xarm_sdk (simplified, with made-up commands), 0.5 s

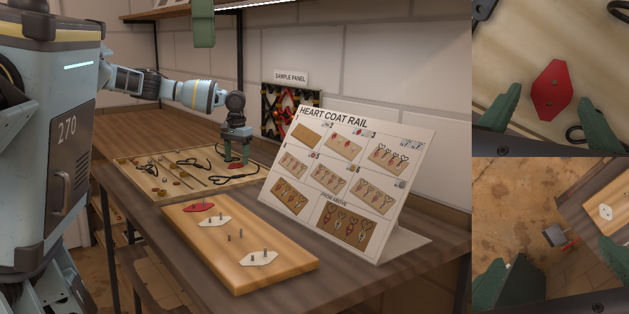R 380 -336 458, 0 0 -100, 0 100 0, 110. L 443 549 35, 0 0 -100, -74 67 0, 68. Base. Camera 398 -835 457, 3 96 -29, 100 -4 -2
right.set_servo_cartesian([379.8, -335.5, 457.9, 179.8, 0.2, -179.9])
right.set_gripper_position(850)
left.set_servo_cartesian([443.2, 549.3, 35.0, -180.0, 0.0, -132.4])
left.set_gripper_position(526)
base.move(0.0, 0.0, 0.0)

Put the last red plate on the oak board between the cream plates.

right.set_servo_cartesian([379.8, -335.6, 458.0, 179.8, 0.2, -179.9])
left.set_servo_cartesian([442.6, 551.1, 21.3, -180.0, 0.0, -131.7])
base.move(-0.1, -0.1, 0.0)
